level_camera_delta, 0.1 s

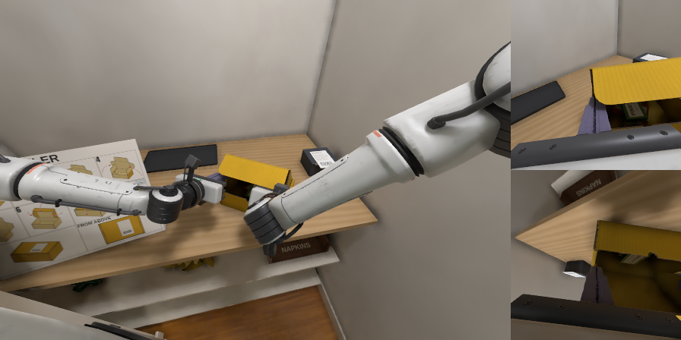R 95 406 356, 30 58 75, -93 -1 37, 2. L -103 401 432, 32 45 83, 94 -1 -35, 2. Base. Head 14 41. Camera 1372, 0 66 75, 100 0 0

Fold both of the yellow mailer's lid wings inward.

R499513495512500495501 L499510496510500496501
